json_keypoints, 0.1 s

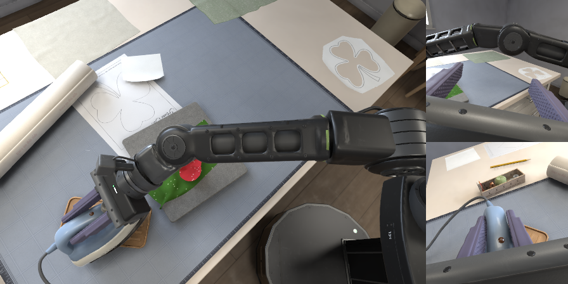R 880 -48 110, 71 49 -50, 57 -82 0, 33. L 390 50 268, 8 -99 -7, -98 -7 -17, 110. Camera 672 -9 637, -7 -41 -91, -99 -5 10
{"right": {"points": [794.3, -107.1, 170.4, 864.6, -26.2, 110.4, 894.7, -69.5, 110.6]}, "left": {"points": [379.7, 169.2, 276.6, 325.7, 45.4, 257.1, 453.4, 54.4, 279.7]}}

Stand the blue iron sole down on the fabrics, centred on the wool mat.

{"right": {"points": [779.2, -116.7, 199.6, 858.8, -49.2, 139.5, 870.2, -65.6, 139.6]}, "left": {"points": [379.1, 169.4, 276.8, 325.2, 45.6, 257.1, 452.8, 54.6, 279.9]}}
